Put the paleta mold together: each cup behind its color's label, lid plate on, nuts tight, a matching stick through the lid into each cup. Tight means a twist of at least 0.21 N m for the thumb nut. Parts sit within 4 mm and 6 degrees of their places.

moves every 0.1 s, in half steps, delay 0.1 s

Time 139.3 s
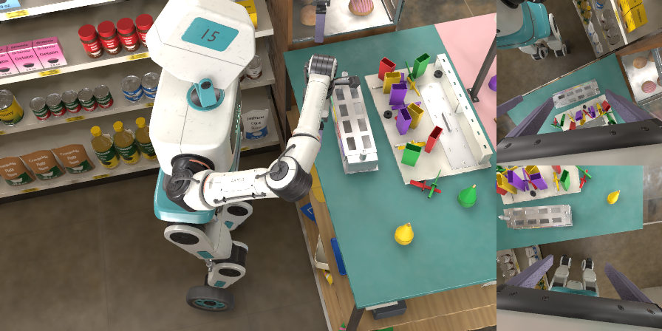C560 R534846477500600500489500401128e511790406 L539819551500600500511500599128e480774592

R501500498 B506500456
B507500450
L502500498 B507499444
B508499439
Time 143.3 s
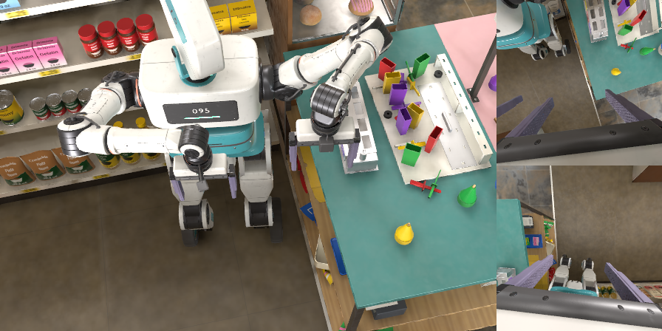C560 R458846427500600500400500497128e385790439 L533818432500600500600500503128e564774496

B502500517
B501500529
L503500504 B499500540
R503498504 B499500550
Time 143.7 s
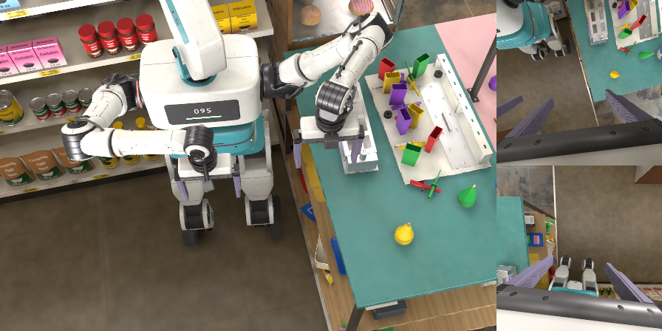C560 R462846427500600500400500492128e389790436 L537819435500600500600500508128e565774501

L503500502 B499500559
B500500566
B500500571
B500500574
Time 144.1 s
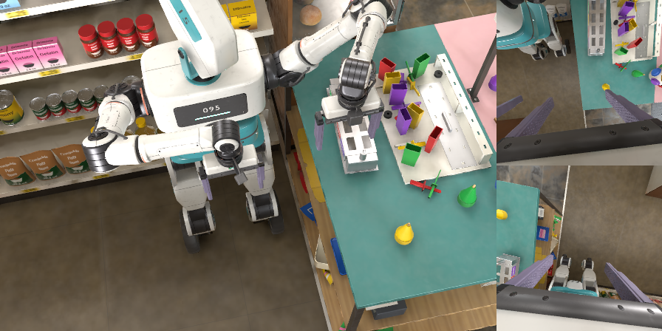C560 R479846431500600500403500475128e405790427 L551819453500600500597500525128e567774522

R500500500 B500500575
B500500573
B500500569
B500500563
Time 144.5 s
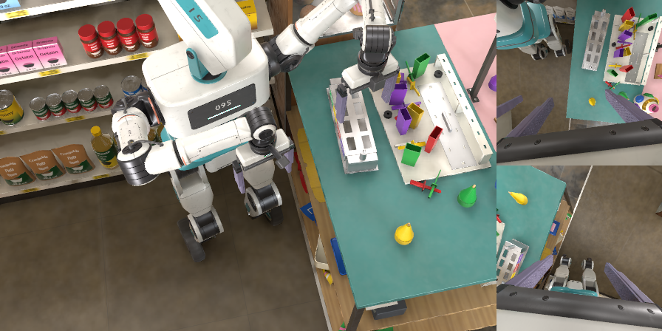C560 R499846439500600500412500453128e427790419 L564819477500600500588500547128e563774549

B500500556
B500500547
B500500536
L499500498 B500500525
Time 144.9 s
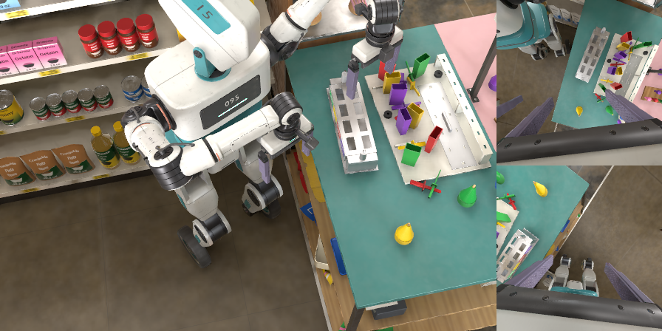C560 R512846449500600500421500439128e446790416 L569819497500600500579500562128e557774568

R499500498 B500500512
L498500496
hold
R499500498
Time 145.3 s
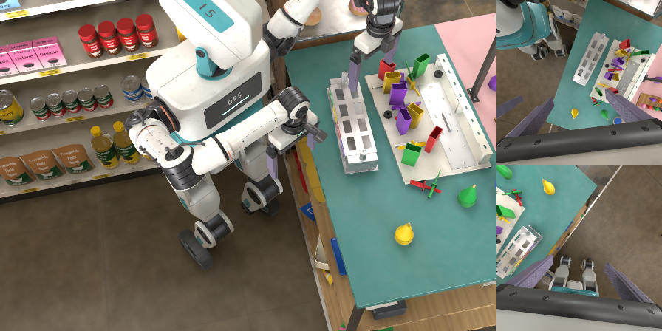C560 R515846452500600500424500435128e450790416 L570819503500600500576500565128e554774573

hold
hold
hold
E503500
E521502
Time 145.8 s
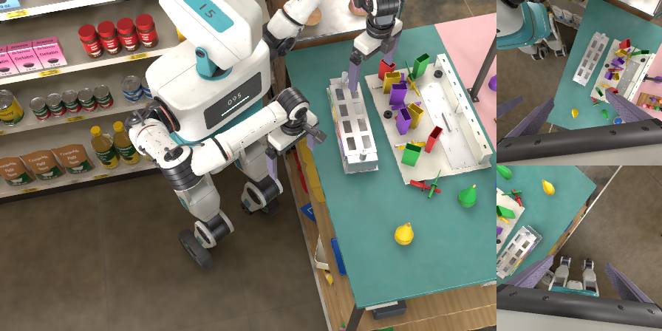C560 R515846451500600500424500435128e450790415 L570819502500600500576500565128e554774572

E551506
E584510
E608513
E618514
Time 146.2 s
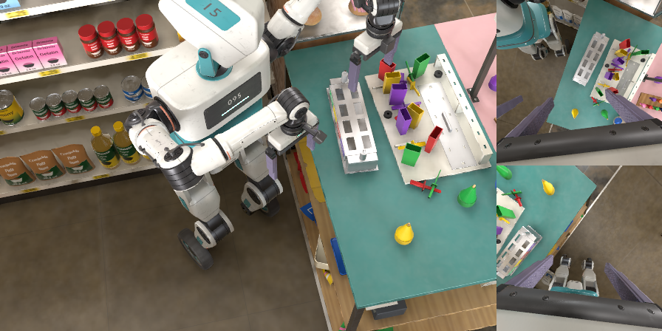C560 R515846451500600500424500435128e450790415 L570819502500600500576500565128e554774572

E609513
E584509
hold
hold
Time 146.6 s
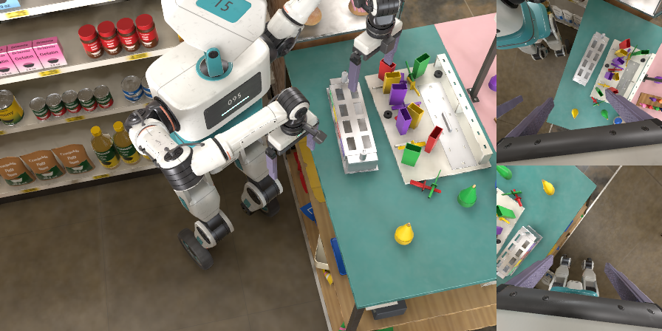C560 R515846451500600500424500435128e450790415 L570819502500600500576500565128e554774572

hold
hold
hold
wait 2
L507512511500500500460
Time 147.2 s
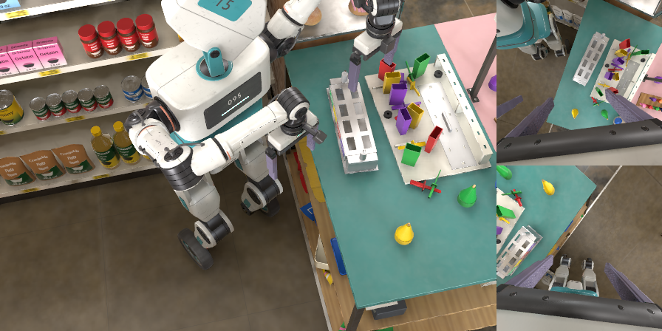C560 R515846451500600500424500435128e450790415 L570819502500600500576500565128e554774572

L516526524500498500460
L526542539501494498460
L533554550499490496500
L540564560500482494460
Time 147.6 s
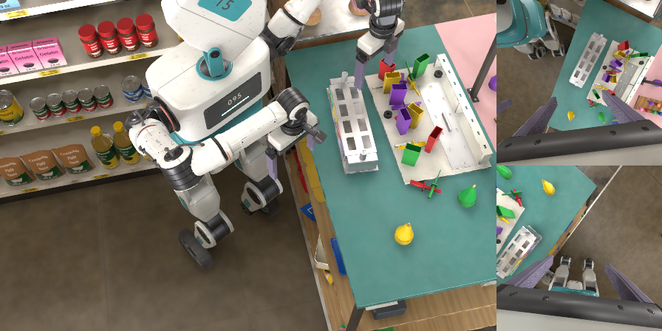C560 R515846451500600500424500435128e450790415 L574826509501600500574499568100e556778577

L545570566499474491460
L547572567499470491469e510572564
L546572568499470491500e496562561
L547572567499470491500e480548559
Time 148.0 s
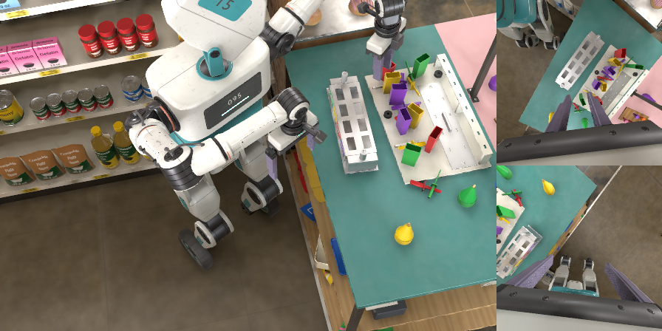C560 R515846451500600500424500435128e450790415 L584842523507600499559497581040e559793592

L545570566499470491500e475546555
L543568565497472489500e472544550
L541566563497472489500e457514545
L543568563497472491500e447490538
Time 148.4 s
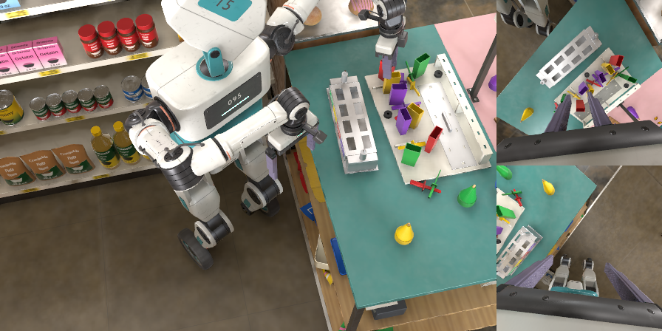C560 R515846451500600500424500435128e450790415 L594858537514599498540496592040e555805604

L544572568497470491500
L545578566495470490500
L544582562495470490500
L537586555494474492500
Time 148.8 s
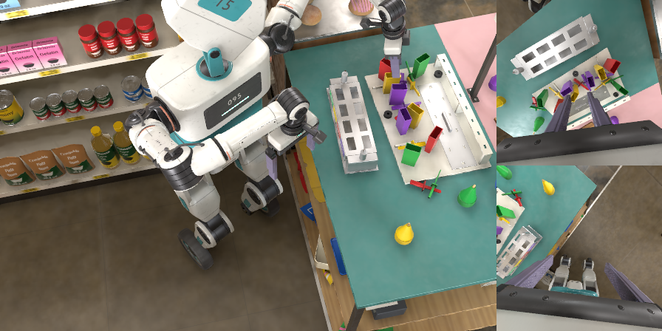C560 R515846451500600500424500435128e450790415 L604874551522598498518498598040e544803611

L533590550496482493500
L528590538499488496500
L520588525
L512572514
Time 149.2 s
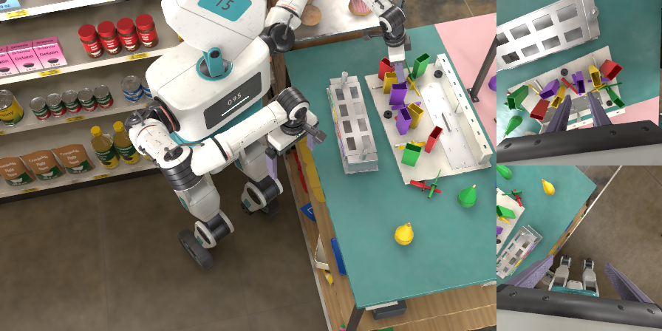C560 R515846451500600500424500435128e450790415 L610894561525597499505500600040e543803612

L506548506
L502526501
hold
hold
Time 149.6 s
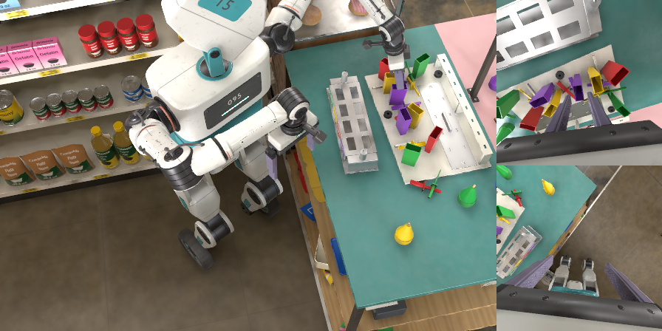C560 R515846451500600500424500435128e450790415 L612904562525597499505500600040e547806611

L500500500
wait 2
L502514499498500499500
L505530497
L504536499
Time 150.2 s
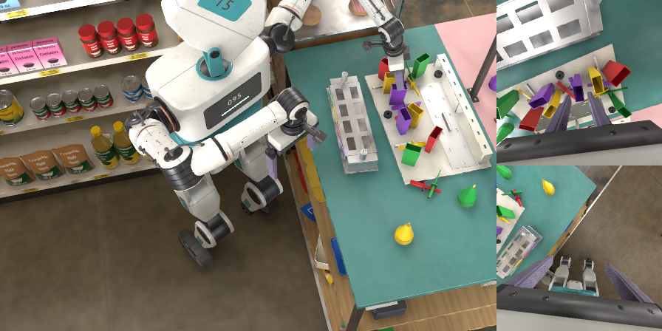C560 R515846451500600500424500435128e450790415 L612906562526597498505500600040e547806611

L504536499
L504532499
L504524499
L502514501
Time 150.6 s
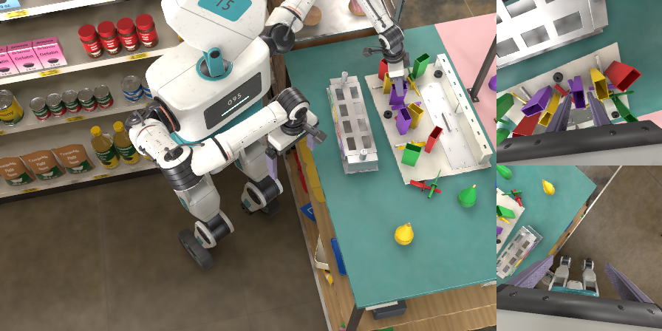C560 R515846451500600500424500435128e450790415 L613913562526597498505500600040e551809609

hold
hold
L500500500500500500481
hold
hold
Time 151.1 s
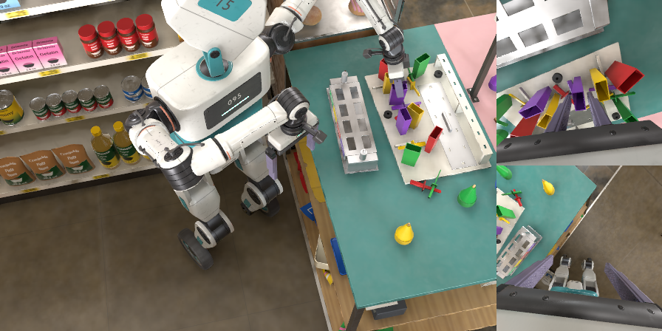C560 R515846451500600500424500435128e450790415 L613915562526597498505500600038e551810609

hold
hold
hold
L500482500
L500460500500502500500
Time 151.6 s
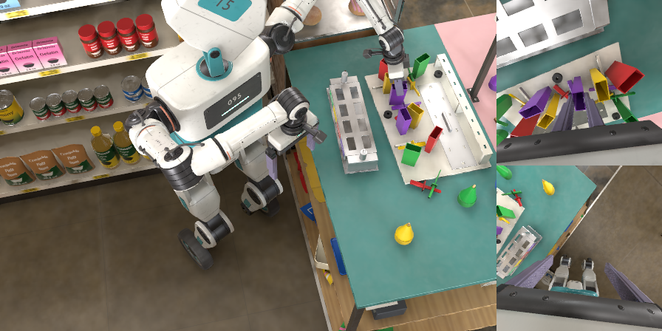C560 R515846451500600500424500435128e450790415 L613914562526597498505500600024e551810609

L499438498500504500500
L495422494502512501500
L484412478503534505500
L474412461502556507500
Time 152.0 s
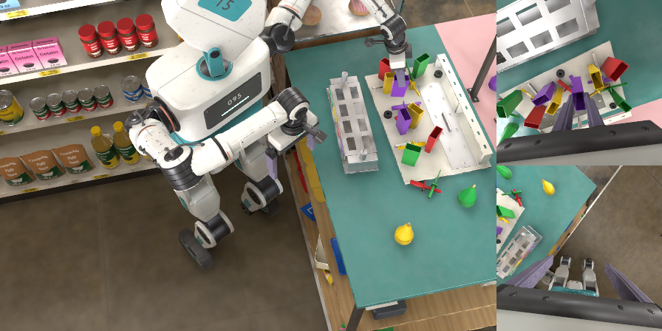C560 R515846451500600500424500435128e450790415 L612899561525597497513499599024e547806611

L463428443502568507500
L452448425502572507500e510520503
L445470414501574504500
L443486412498576501500
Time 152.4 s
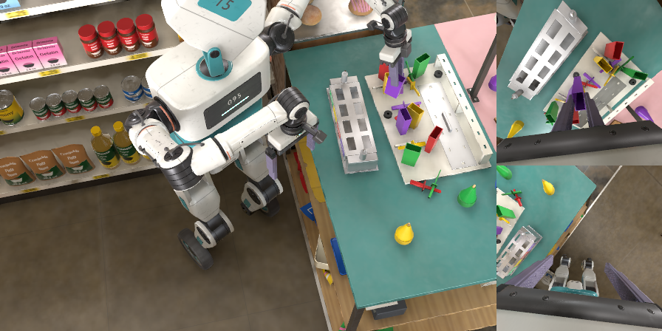C560 R515846451500600500424500435128e450790415 L603885547517598488561500579024e545806612

L442500409496576501500
L442508409494574498500
L442518409494568498500
L443526412492558498500
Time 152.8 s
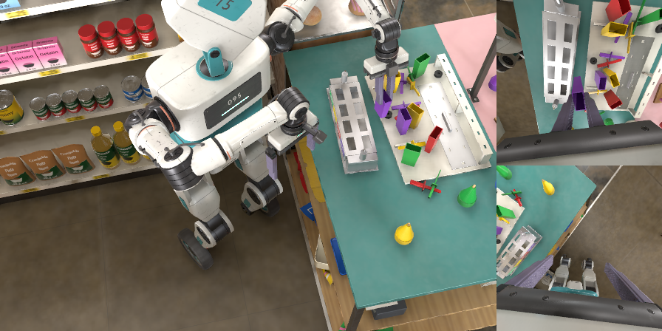C560 R515846451500600500424500435128e450790415 L590885527507597478594500533024e552813610

L451540427494534498500
L464548445496514499500
L480546469
L493538488500500500500
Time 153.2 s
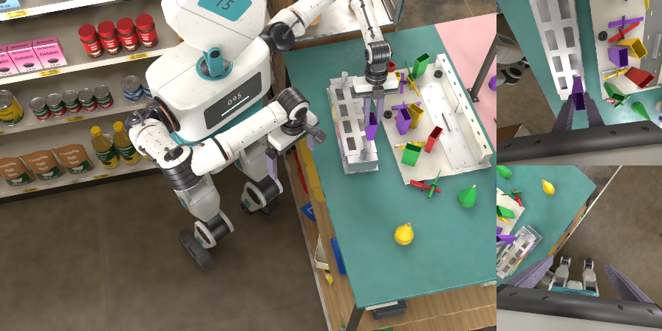C560 R515846451500600500424500435128e450790415 L581894512503597474599500511024e562822603

L498522499
L500506500
hold
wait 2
L500506500
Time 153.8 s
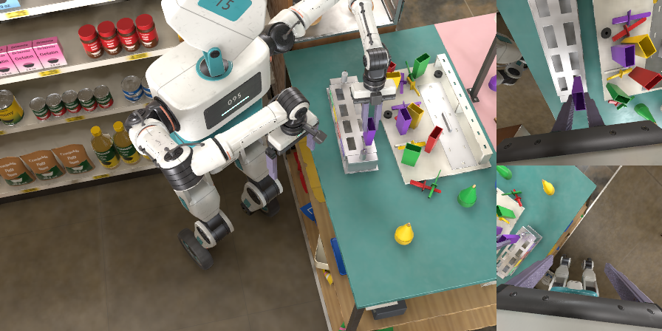C560 R515846451500600500424500435128e450790415 L580898511503597474599500511024e563824602

L501512498499500502500
L501516498
L500518500
L500528500
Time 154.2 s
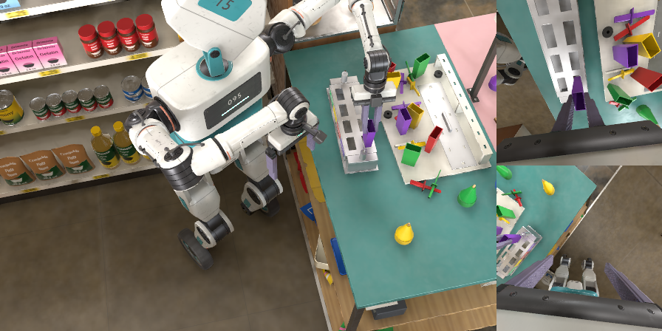C560 R515846451500600500424500435128e450790415 L580901511502597474599501511024e564824601

L500538500
L500544500
L499546502
L500540500
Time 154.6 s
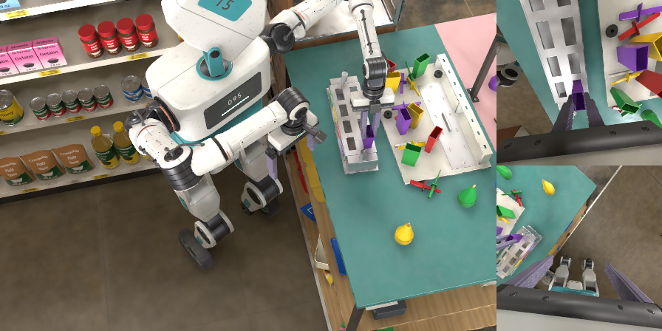C560 R515846451500600500424500435128e450790415 L580910511502597474599501511024e565826600

L500530500
L500516500
hold
hold
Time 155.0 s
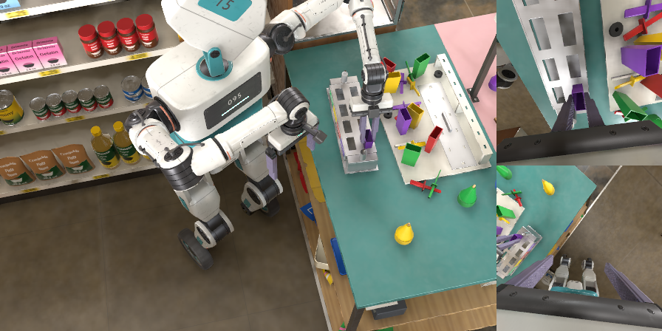C560 R515846451500600500424500435128e450790415 L580915511502597474599501511024e566828599

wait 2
L500498500500500500515
hold
L500500500
hold
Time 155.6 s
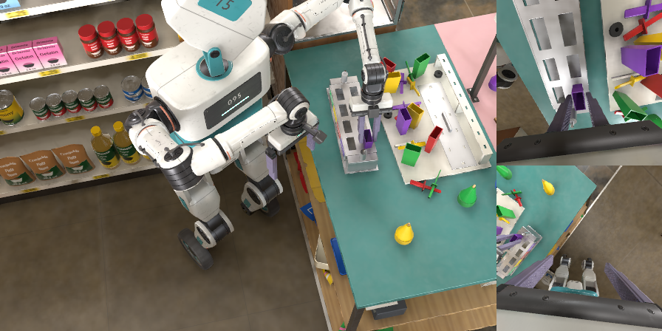C560 R515846451500600500424500435128e450790415 L580915511502597474599501511040e566828599

hold
hold
hold
hold
hold
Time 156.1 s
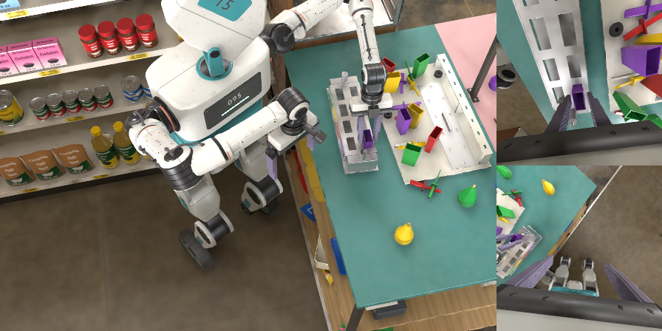C560 R515846451500600500424500435128e450790415 L580915511502597474599501511039e566828599

L499484502
L501466504
L508448507500502500500
L523440507502506499508
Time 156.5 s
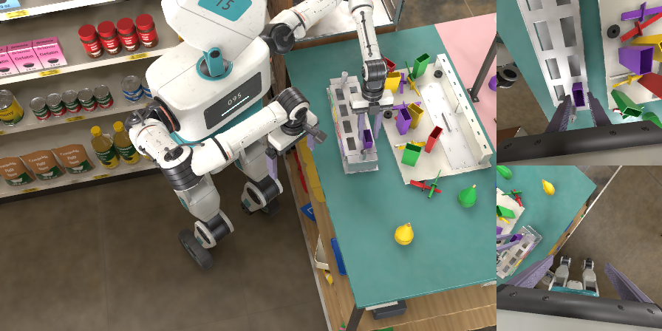C560 R515846451500600500424500435128e450790415 L580910512502597474599501511039e565826600

L555450506507520496500
L584464505514536494500
L599476503517546493500
L602484502519550491500
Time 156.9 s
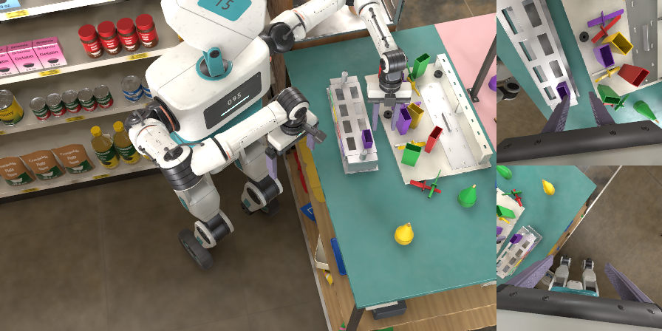C560 R515846451500600500424500435128e450790415 L595900513501598481600497491047e567829598

L601488504519552491500
L604492503518552495500e538544417
L606496503518546497500
L602500500516538496500
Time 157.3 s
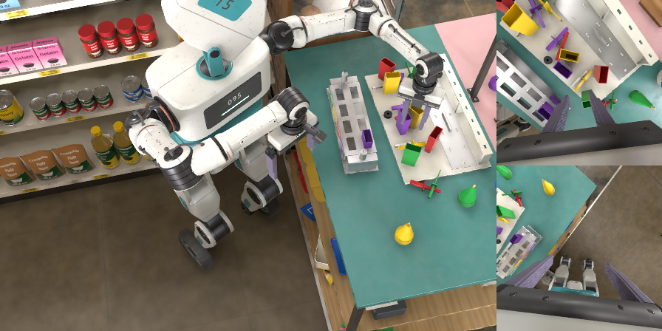C560 R515846451500600500424500435128e450790415 L617897514499600494588498453047e576841582

L590512498509524497500
L578524499
L548530500
L518532501
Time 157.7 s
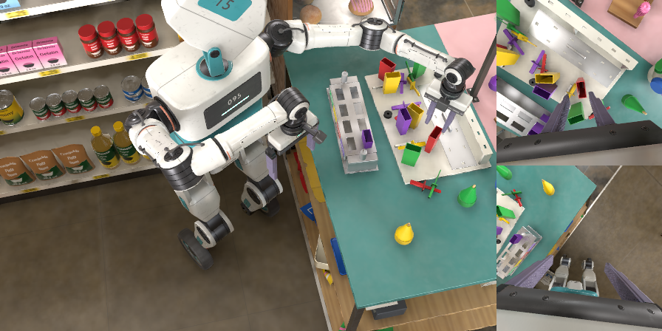C560 R515846451500600500424500435128e450790415 L635900513498600499580501441047e581845564

L506520502
hold
L502502501
hold
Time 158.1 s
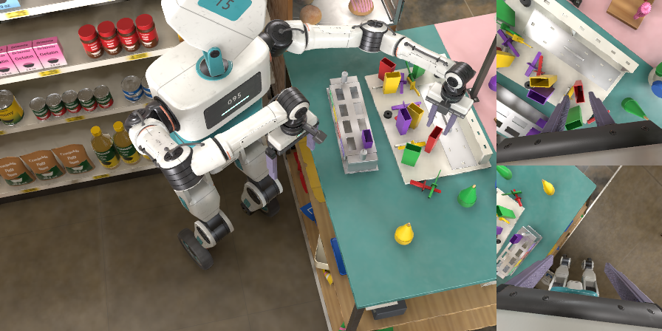C560 R515846451500600500424500435128e450790415 L636903513499600500580500441047e581846563

hold
hold
L501514498
L501530498502500499500
L501538498
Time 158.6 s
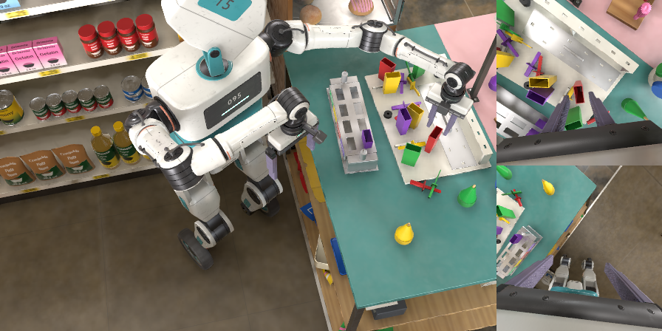C560 R515846451500600500424500435128e450790415 L636905513500600500581500441047e581846563

L501538498
L498534499
L499526498
L500514500
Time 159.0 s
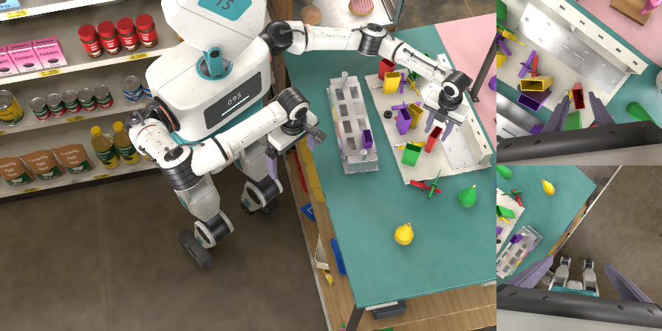C560 R515846451500600500424500435128e450790415 L636913513500600501581500441047e580849563

hold
hold
L500500500498500499473
hold
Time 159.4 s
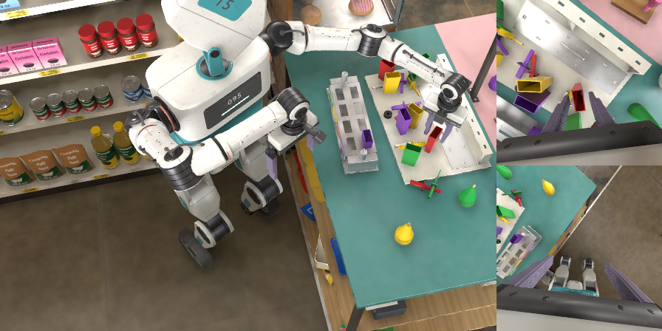C560 R515846451500600500424500435128e450790415 L636915513500600501581500441047e580850563

hold
hold
hold
hold
L500482500
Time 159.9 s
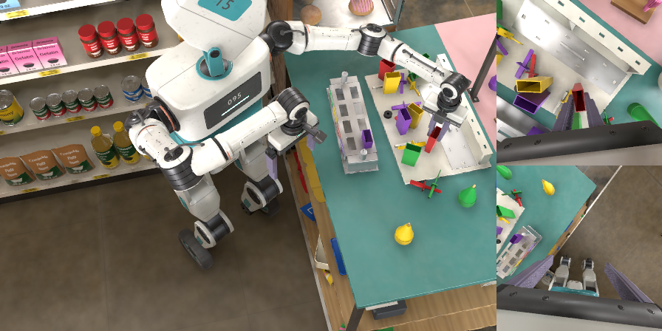C560 R515846451500600500424500435128e450790415 L636915513501600500581500441024e580850563

L500460500
L498436499500498500500
L491418501502494501500
L474406509502482501500
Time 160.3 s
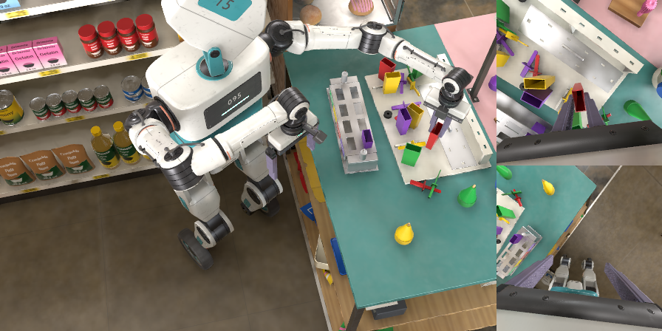C560 R515846451500600500424500435128e450790415 L636907513501600500581499441024e580847563

L454404513499472502500
L429418520499464502500
L411438525499460502500e483476568
L397462529499460502500e477474576
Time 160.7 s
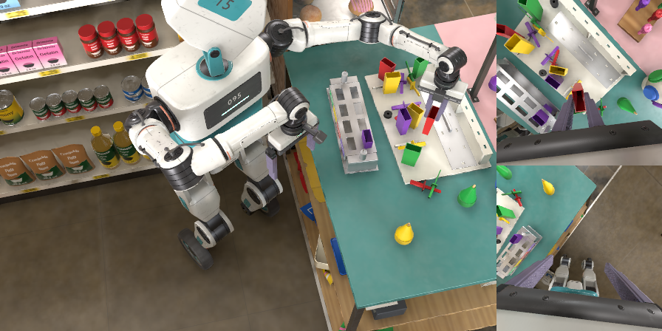C560 R515846451500600500424500435128e450790415 L626887516501600500591499458024e580842571

L390478531501460504500e470472579
L388492531501458504500
L388504531499460504500
L389522529499464504500
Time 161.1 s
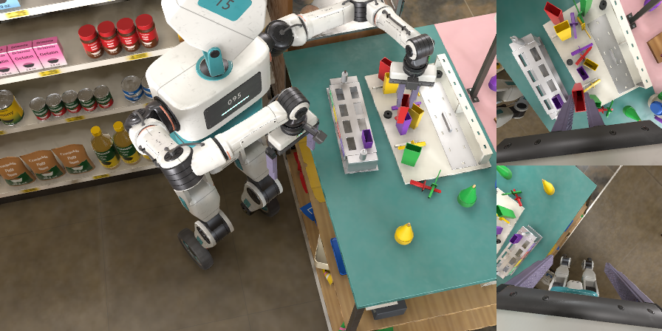C560 R515846451500600500424500435128e450790415 L603881522502600500599498488024e573835588

L396538527499470504500
L420556522499480504500
L448566513
L473560506
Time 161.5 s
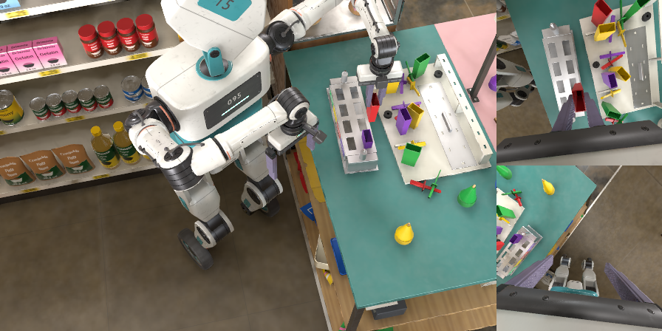C560 R515846451500600500424500435128e450790415 L582888528501600500599499510024e563824601

L491544501
L498524499
hold
hold
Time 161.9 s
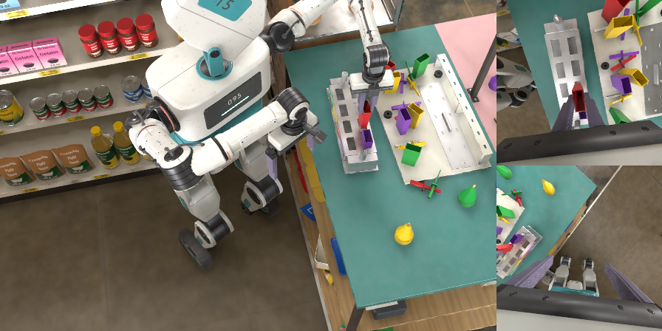C560 R515846451500600500424500435128e450790415 L578898529500600500599500511024e562823602

hold
hold
L499506502500498500500
L499512502501498498500
L499516502
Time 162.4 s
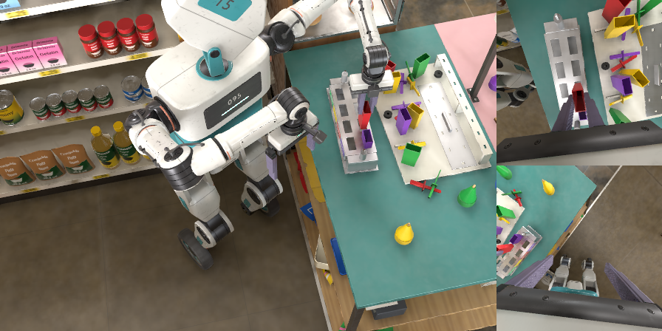C560 R515846451500600500424500435128e450790415 L578899529500600500599500512024e562823602

L500518500
L500526500
L500536500
L500546500
